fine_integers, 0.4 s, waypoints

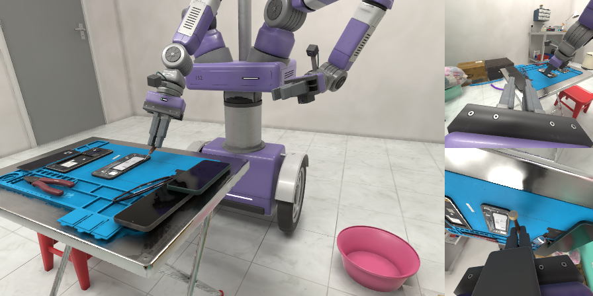R 552 -19 56, 51 -5 -86, -33 91 -25, 8. L 375 255 160, 89 -44 -10, -45 -87 -19, 20. Camera 1045 421 272, -84 -42 -35, -44 90 -4
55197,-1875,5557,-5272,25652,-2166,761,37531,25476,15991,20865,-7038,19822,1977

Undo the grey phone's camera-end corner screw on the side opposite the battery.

57816,-3188,6365,-13182,22520,-2401,0,37547,25445,15996,20872,-7038,19819,17
